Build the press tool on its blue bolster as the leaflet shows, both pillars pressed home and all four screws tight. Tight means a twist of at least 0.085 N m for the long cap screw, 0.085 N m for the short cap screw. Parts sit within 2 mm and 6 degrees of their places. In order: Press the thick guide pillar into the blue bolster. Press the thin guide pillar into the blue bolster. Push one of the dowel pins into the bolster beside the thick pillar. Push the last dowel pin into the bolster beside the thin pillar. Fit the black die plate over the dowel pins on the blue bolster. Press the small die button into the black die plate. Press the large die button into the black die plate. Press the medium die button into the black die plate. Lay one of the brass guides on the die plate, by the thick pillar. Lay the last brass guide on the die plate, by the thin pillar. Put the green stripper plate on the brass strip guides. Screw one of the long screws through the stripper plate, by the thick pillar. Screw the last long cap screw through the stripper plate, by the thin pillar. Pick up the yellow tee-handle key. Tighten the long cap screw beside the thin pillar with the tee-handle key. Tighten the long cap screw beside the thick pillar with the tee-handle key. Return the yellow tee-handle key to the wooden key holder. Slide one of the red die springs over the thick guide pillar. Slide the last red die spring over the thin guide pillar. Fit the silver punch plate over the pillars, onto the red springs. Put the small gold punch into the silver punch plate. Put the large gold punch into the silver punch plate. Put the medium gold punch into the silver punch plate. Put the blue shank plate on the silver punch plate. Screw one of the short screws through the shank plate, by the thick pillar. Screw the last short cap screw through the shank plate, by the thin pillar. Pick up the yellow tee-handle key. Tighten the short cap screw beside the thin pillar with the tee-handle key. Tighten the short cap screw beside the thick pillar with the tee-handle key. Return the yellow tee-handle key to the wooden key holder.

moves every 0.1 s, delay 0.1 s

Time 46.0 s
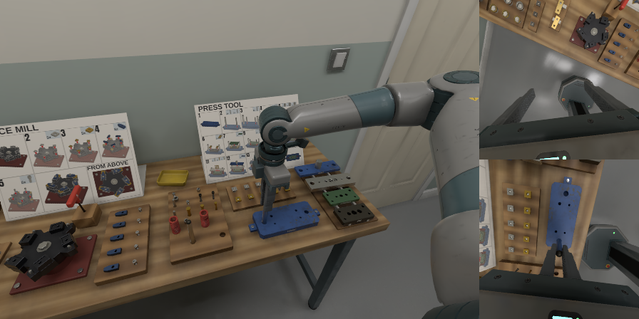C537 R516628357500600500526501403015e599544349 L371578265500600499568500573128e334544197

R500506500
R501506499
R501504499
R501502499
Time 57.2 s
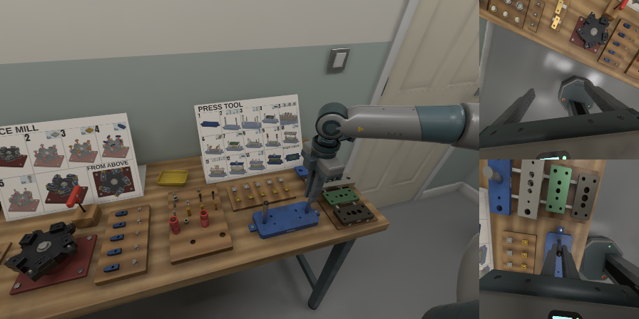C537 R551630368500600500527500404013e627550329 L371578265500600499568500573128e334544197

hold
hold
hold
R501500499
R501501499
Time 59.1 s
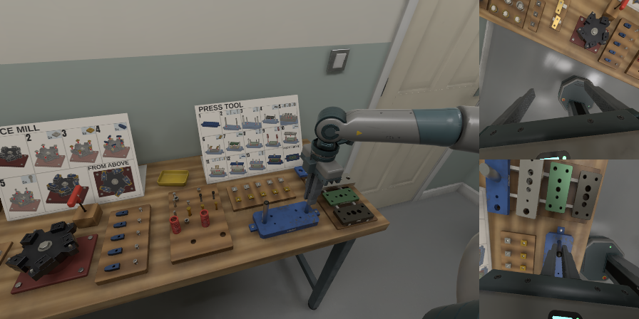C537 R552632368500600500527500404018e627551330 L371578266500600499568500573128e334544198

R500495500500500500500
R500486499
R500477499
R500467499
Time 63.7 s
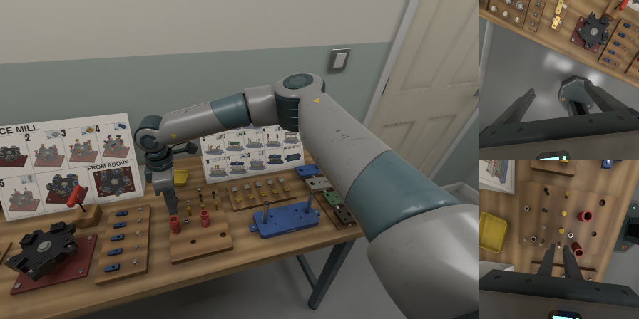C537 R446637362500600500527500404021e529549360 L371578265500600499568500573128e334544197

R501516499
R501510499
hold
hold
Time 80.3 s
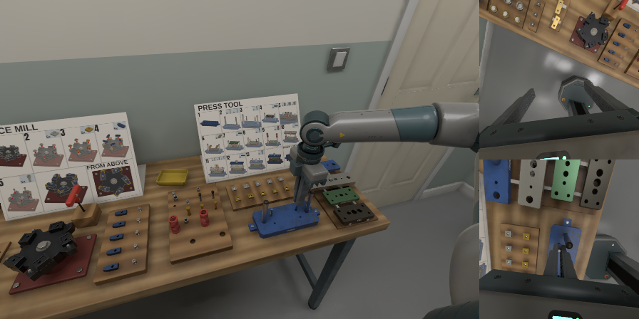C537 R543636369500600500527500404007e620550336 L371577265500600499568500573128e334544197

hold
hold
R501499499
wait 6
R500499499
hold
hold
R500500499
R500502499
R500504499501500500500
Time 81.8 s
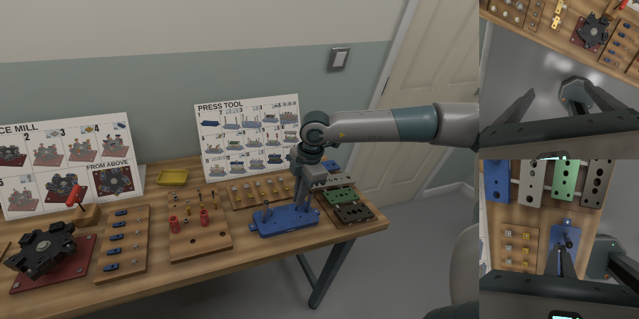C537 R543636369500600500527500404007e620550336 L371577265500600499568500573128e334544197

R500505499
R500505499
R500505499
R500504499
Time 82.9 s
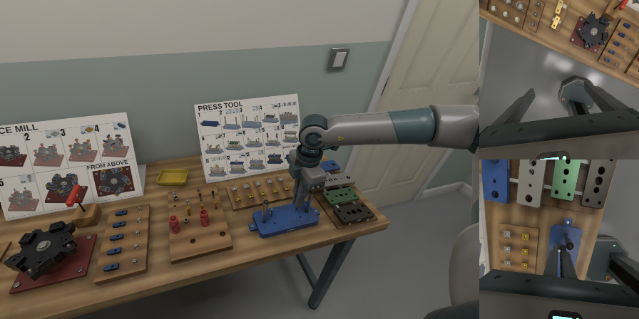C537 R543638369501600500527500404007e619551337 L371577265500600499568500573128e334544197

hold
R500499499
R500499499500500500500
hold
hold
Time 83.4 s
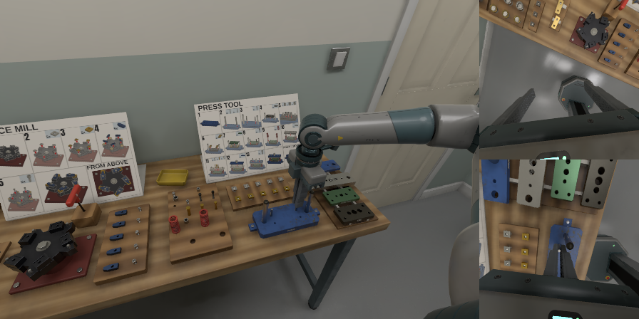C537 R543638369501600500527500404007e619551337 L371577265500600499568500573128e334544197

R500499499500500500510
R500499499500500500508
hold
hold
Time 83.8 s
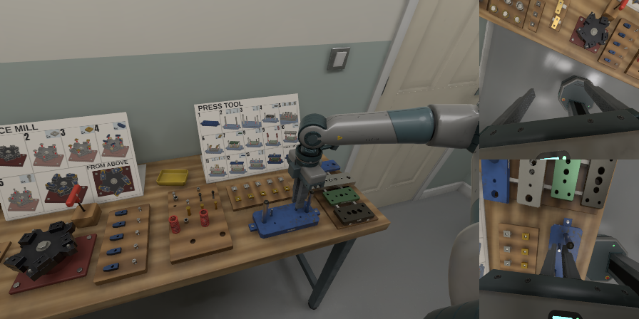C537 R543638369501600500527500404015e619551337 L371577265500600499568500573128e334544197

R501497499
R501489499500500501500
R501482499
R501484499
hold
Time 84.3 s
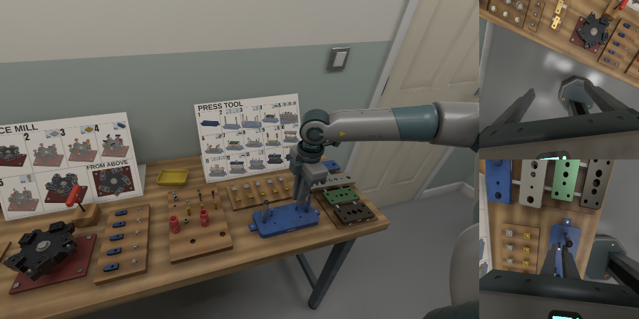C537 R543633369500600500527500404015e620550336 L371577265500600499568500573128e334544197

hold
R500499499500500500486
hold
hold
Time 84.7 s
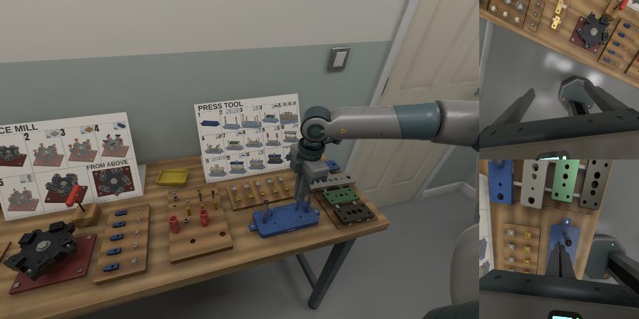C537 R543633369500600500527500404000e620549336 L371577265500600499568500573128e334544197

R500501499
R501503499
R501505499
R502507499
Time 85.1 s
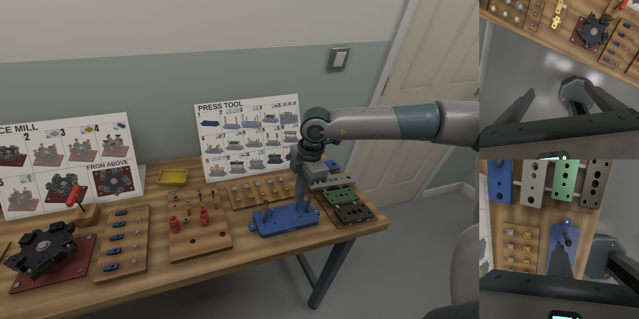C537 R543634369500600500527500404000e620550336 L371577265500600499568500573128e334544197

R502509499
R503512498
R503514498
R503516498
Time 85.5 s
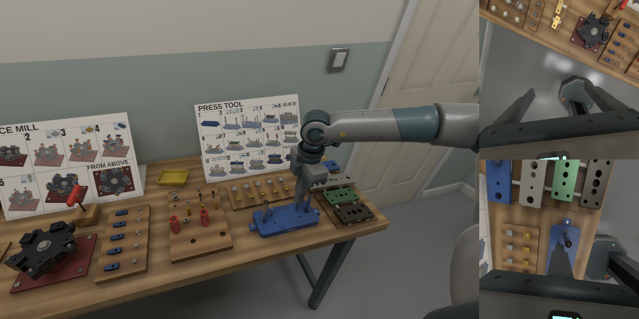C537 R544635370500600501527501404000e620551336 L371577266500600500568500573128e334544198

R503519498
R503520499
R503519498
hold
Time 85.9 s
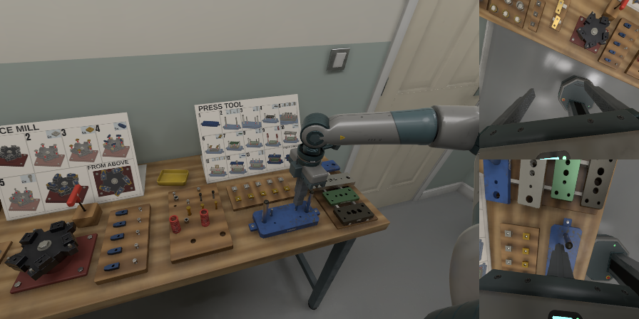C537 R543638370500600501527501404000e620552337 L371578266500600500568500573128e334544198

hold
R502504498
R501492499
R500479499
R500466499e501486498
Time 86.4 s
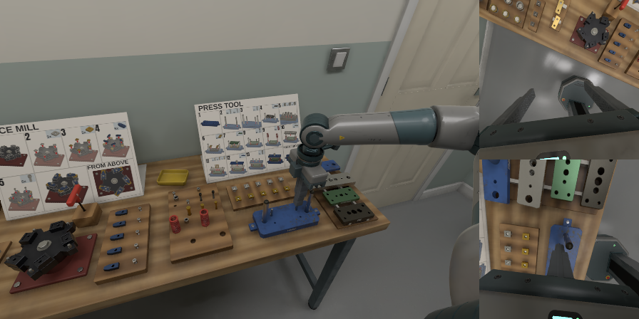C537 R543636369500600500527500404000e620551336 L371577266500600499568500573128e334544197

R500454498e501482497
R503449498e503481495
R520457497
R540470496500501500500
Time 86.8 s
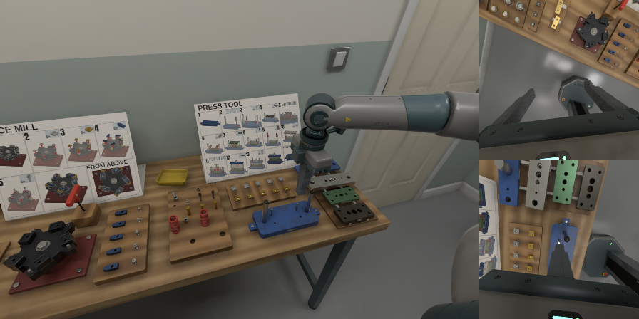C537 R544620369500600500527500404000e623545333 L371577265500600499568500573128e334543197

R555490494
R559505493500501500540
R558519493500501500540
R556527494500501499540
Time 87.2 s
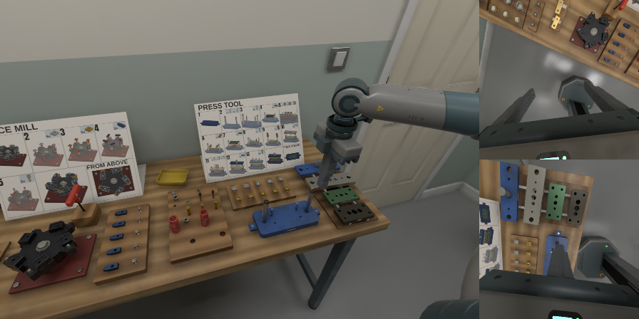C537 R562617367499600501526501403016e636551319 L371577265500600499568500573128e333543197

R553532494499501499540
R550532494500501499532
R541529495
R531524496
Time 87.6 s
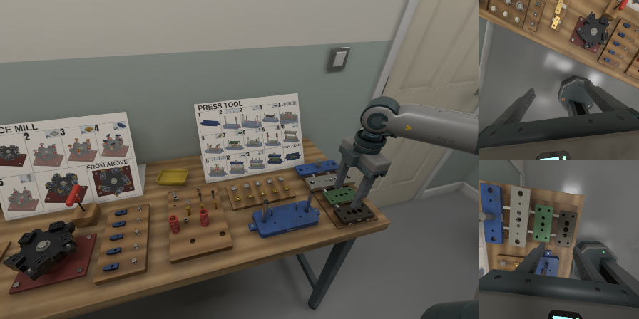C537 R582628365500600500525500403072e644557306 L371577265500600499568500573128e333543197

R519518498
R510513498
R505508499
hold
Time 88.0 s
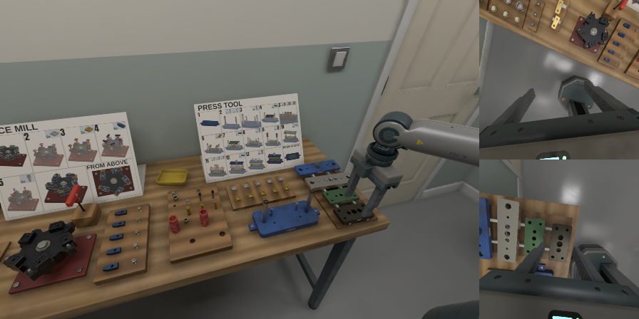C537 R588635365500600500525500403072e646559302 L371577266500600499568500573128e333544198

hold
hold
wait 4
R499508498500500500496
R498516497
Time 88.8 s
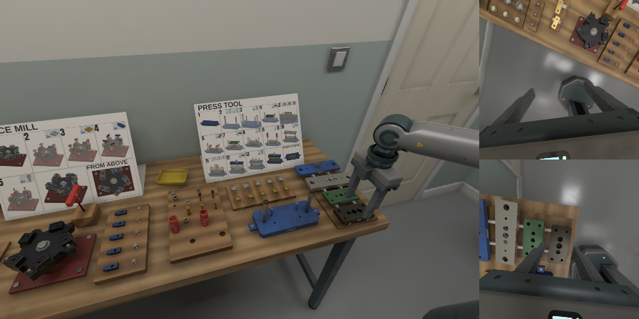C537 R589636365500600500525500403072e646559302 L371577266500600499568500573128e333543197

R499521497499500500500
R500518498
R500513499
R500508499
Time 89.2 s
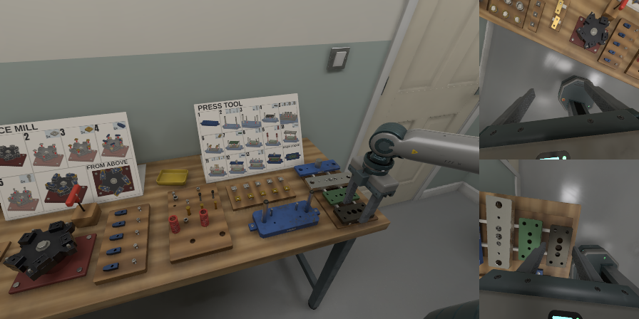C537 R588643364500600499524499403068e645559304 L371577266500600499568500573128e333543197

hold
R500501499
hold
R500499499500500500460
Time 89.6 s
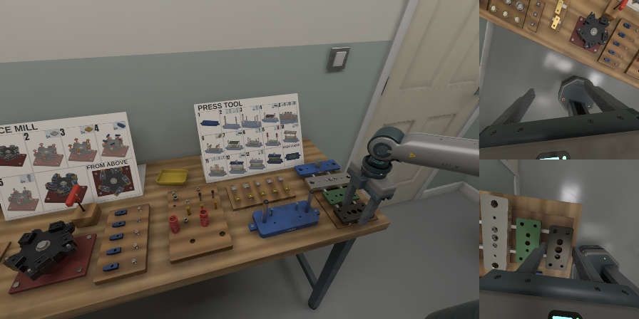C537 R588645364500600499525499403068e645559304 L371577266500600499568500573128e333544197

R500499499500500500460
R500499499500500500460
R500499499500500500490
R500499499500500500490
R500499499500500500490
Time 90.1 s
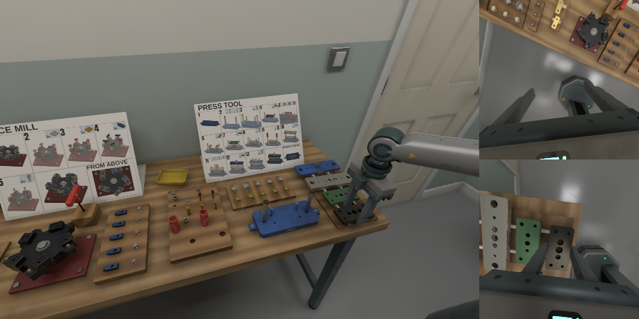C537 R588645364500600500524500403056e645559304 L371577266500600499568500573128e333544197

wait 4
R500492499
R498484499
R491469499
R481457499
R472446499
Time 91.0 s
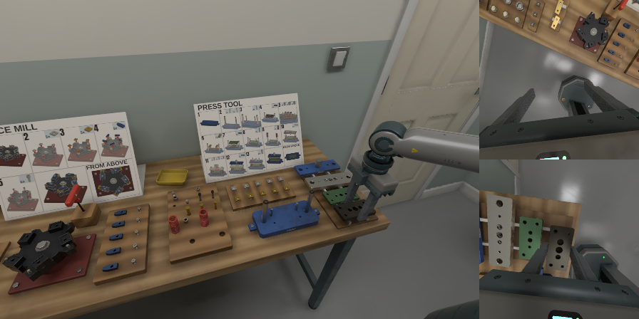C537 R585636364500600499524499403056e645558304 L371577265500600499568500573128e333543197

R465444498500499500500
R462445498e485483524
R459450498e482480528
R452465498e476477534
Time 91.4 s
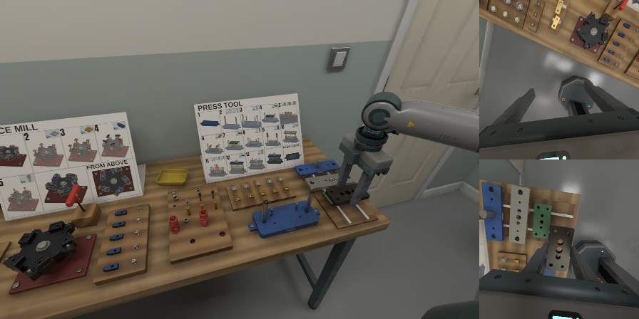C537 R572618364500600499525500403056e640554312 L371577265500600499568500573128e333544197

R444482497500499500500e471480539
R438493497e464479543
R435498496e459480544
R436502497e456483543
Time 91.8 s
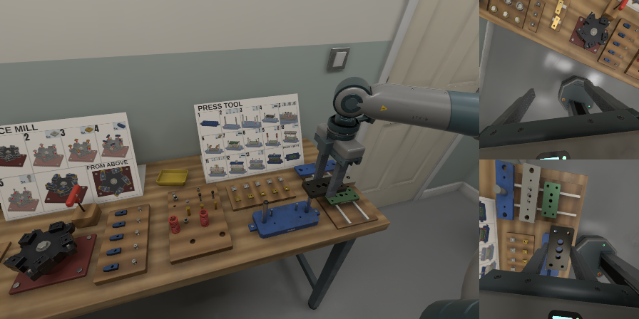C537 R551614363500600499526499403056e628546327 L371577265500600499568500573128e334544197

R440508497501499501500e456488539
R457525497e466500529
R476541498e478511519
R492545498e490516510
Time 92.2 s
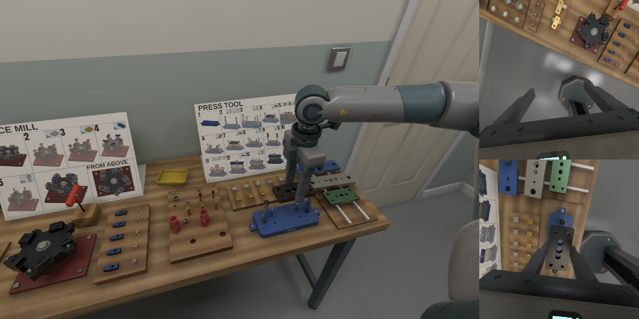C537 R534622362500600500527500404056e616544339 L371577265500600499568500573128e334544197

R499537499
R501526499
R501517499
R500508499
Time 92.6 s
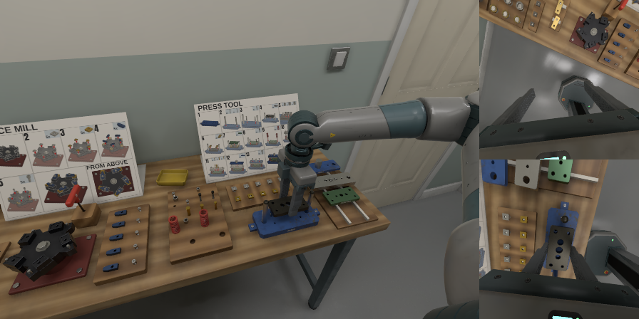C537 R533634362500600500527500404056e614549340 L371577265500600499568500573128e334544197

hold
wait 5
R501498499
R501500499500500499500
R501502499
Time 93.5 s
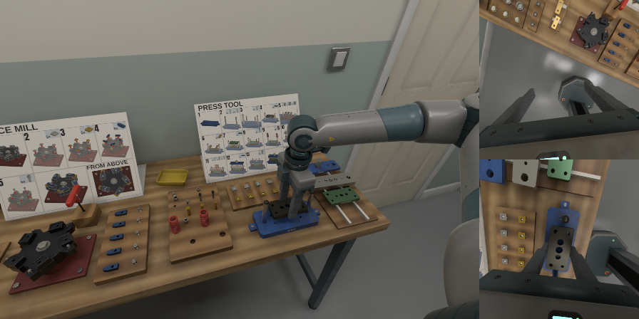C537 R533636362500600500527500404056e614550340 L371577265500600499568500573128e334544197

R501503499
R501503499
R501503499
R501504499
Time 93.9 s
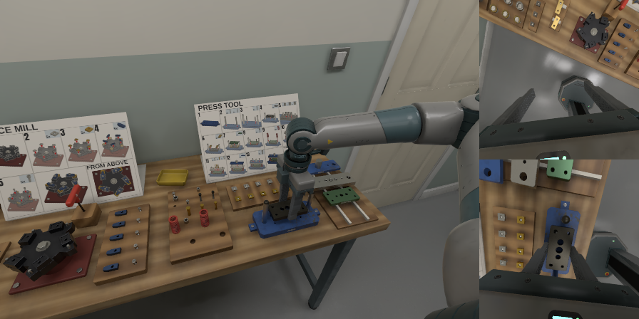C537 R534638362500600500527500404056e613550341 L371577265500600499568500573128e334544197

R501504499
R501504499
R501504499
R501504499
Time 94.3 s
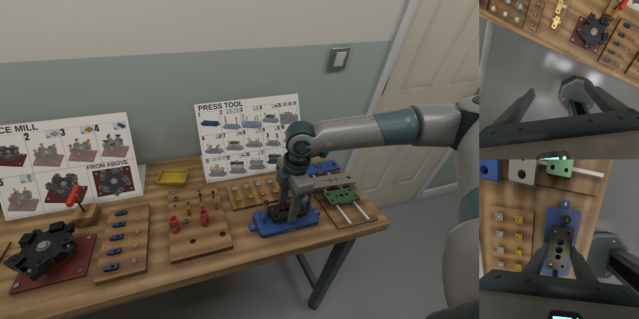C537 R534640362500600500527500404056e613552341 L371577265500600499568500573128e334544197

R501504499
R501503499
R501503499
R501503499
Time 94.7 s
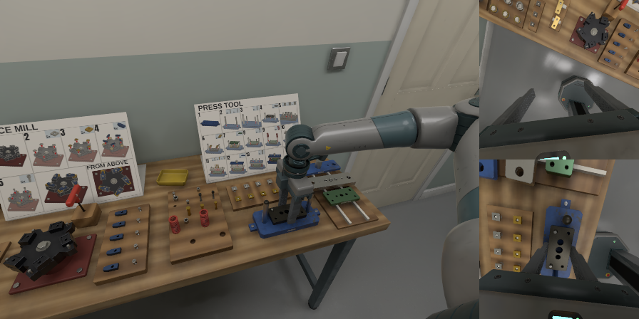C537 R534642362500600500527500404056e613553341 L371577265500600499568500573128e334544197

R501504499
R501503499
hold
hold
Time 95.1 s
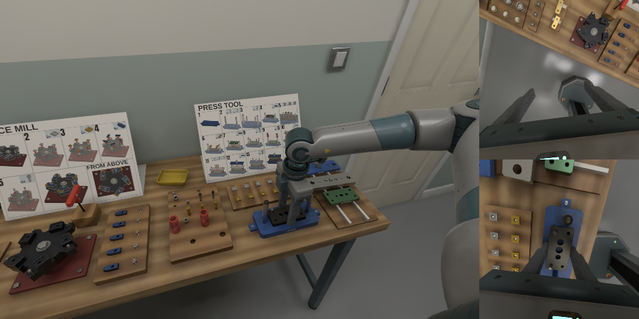C537 R534644362500600500527500404056e613553341 L371577265500600499568500573128e334544197

hold
R501499499500501500510
R501499499500501500508
hold
hold
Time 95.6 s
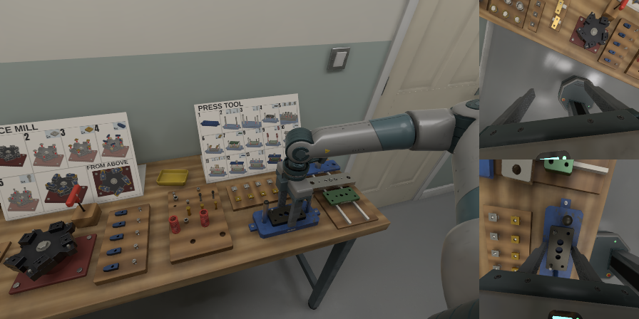C537 R534644363500600500526500404064e613553342 L371577265500600499568500573128e334544197

R500498499
R500488499
R499475500e498487500
R493461502
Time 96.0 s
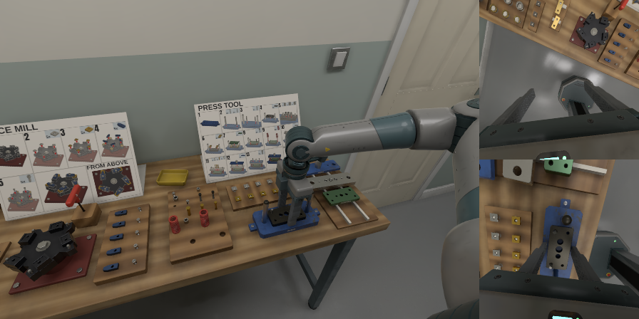C537 R534641362500600500526500403064e613552341 L371577265500600499568500573128e334544197

R484452506
R476447509
R470448511500500500460
R464456513
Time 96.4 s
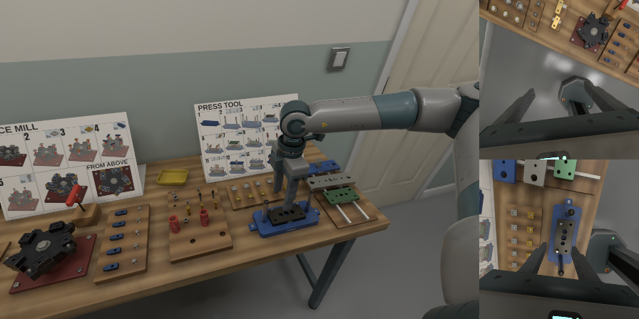C537 R526623366500600500526500403046e608543344 L371577265500600499568500573128e334543197

R458467515e456480521
R451484518e449484523
R446498520
R444509521
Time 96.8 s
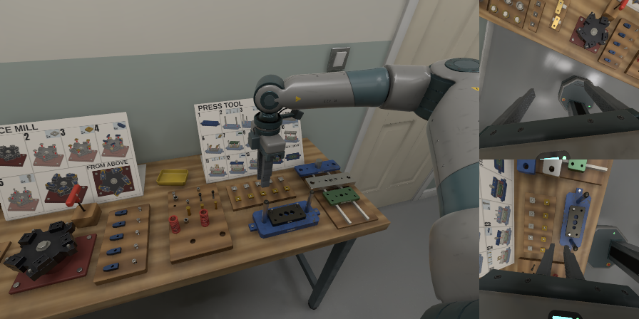C537 R509615372500600499526499403024e591537352 L371577265500600499568500573128e334544197

R444514521
R445516521
R445517521
R445517521501499501500
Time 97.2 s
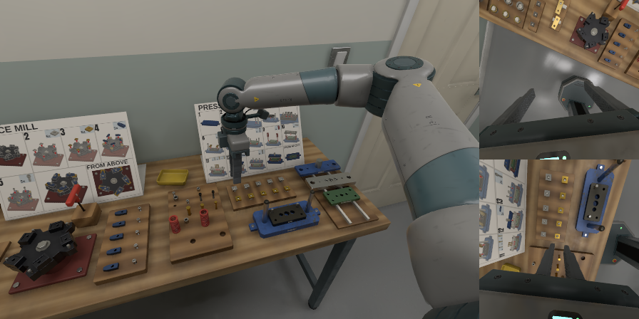C537 R488620380501600499526499403024e570540359 L371577265500600499568500573128e334543197

R445518521
R446519521
R449521520
R458523516e450516500
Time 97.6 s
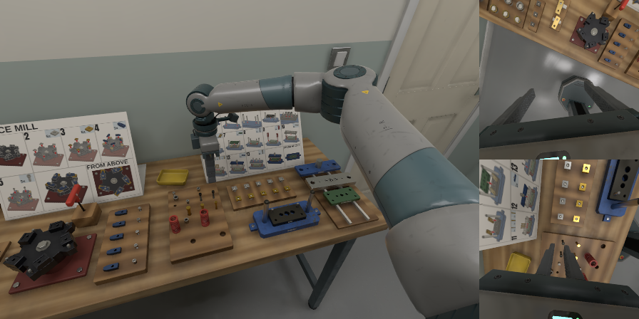C537 R468627388501600499527499404024e548546361 L371577265500600499568500573128e334543197

R469523512
R483520507
R494515504
R500511501
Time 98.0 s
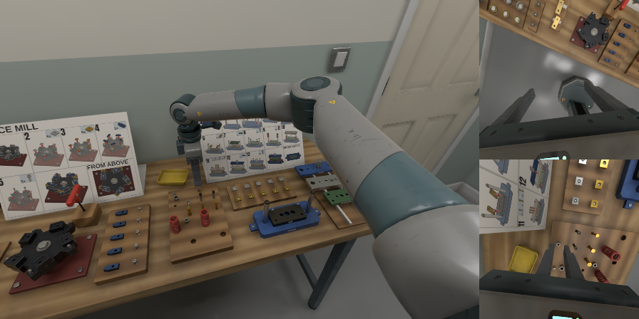C537 R460635391500600499527499404024e538550361 L371577265500600499568500573128e334543197

R502507500
R502504500
hold
hold
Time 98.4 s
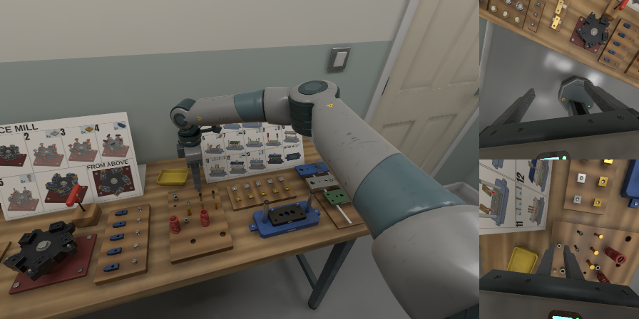C537 R460637391500600500527500404024e538552361 L371577265500600499568500573128e334544197

hold
hold
R501499499
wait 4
R502505499
R502511499
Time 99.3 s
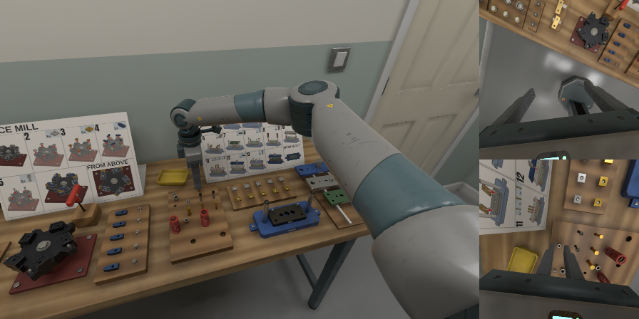C537 R460638391500600500527500404024e538552361 L371577265500600499568500573128e334544197

R502514499
R501512499
R501509499
R501506499
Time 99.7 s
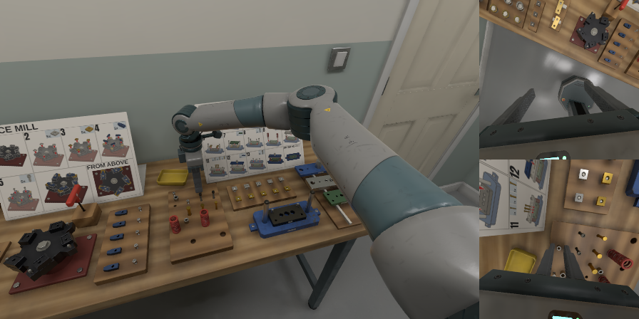C537 R460643391500600500527500404024e537555361 L371577265500600499568500573128e334544197

hold
hold
hold
R501499500500500500476
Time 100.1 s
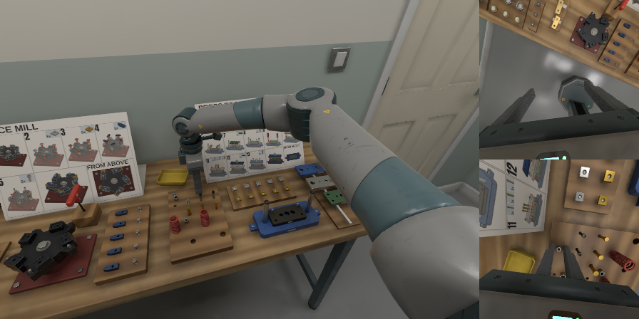C537 R460644391500600500527500404024e537555361 L371577265500600499568500573128e334544197

hold
hold
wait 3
R501492499
R503483498
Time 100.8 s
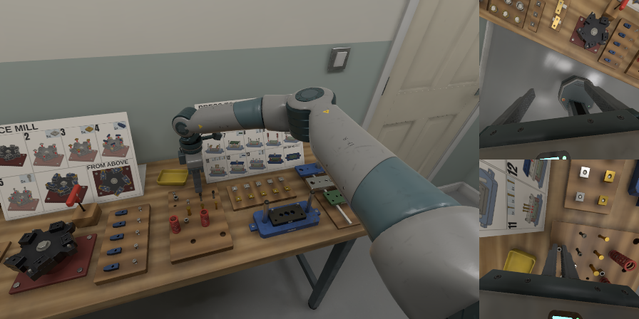C537 R460644391500600500527500404011e537555361 L371577265500600499568500573128e334544197

R512471495
R523464490
R536463485
R545467481
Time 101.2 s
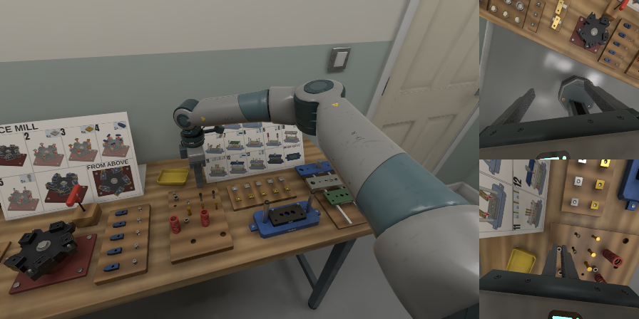C537 R465634389500600500527500404011e547548361 L371577265501600499568500573128e334544197

R551474478
R554479476e554484494
R556482475
R556483475
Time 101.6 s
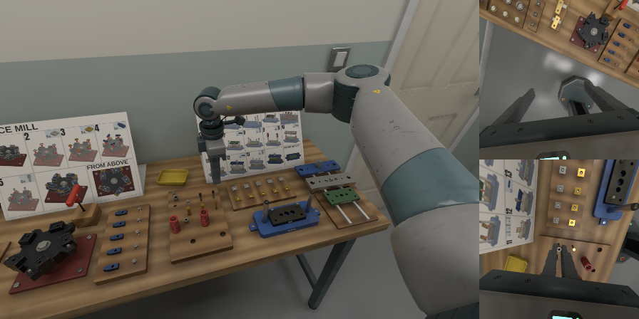C537 R482624381499600501527501404011e567541359 L371577265501600499568500573128e334544197

R557484475
R557484476
R557484476
R556485476e553495478
